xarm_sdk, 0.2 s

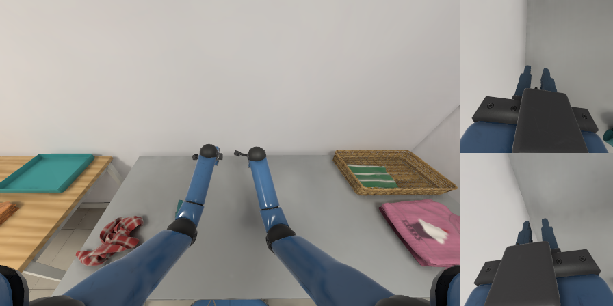R 733 -127 985, 63 -6 -77, -77 8 -64, 23. L 752 77 985, 64 -6 -77, -76 8 -64, 22. Base. Head 0 42. Camera 115 1 1601, 74 0 -67, 0 -100 0
right.set_servo_cartesian([733.5, -127.1, 984.5, -140.5, 0.2, -95.6])
right.set_gripper_position(204)
left.set_servo_cartesian([752.3, 77.3, 985.1, -140.1, 0.0, -95.6])
left.set_gripper_position(202)
base.move(0.0, 0.0, 0.0)
head.move(0.0, 42.0)

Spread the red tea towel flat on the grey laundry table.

right.set_servo_cartesian([733.1, -127.5, 984.8, -140.4, 0.2, -95.6])
left.set_servo_cartesian([752.0, 77.0, 985.5, -140.1, 0.1, -95.6])
base.move(-3.5, 54.6, 0.2)
head.move(0.0, 42.2)
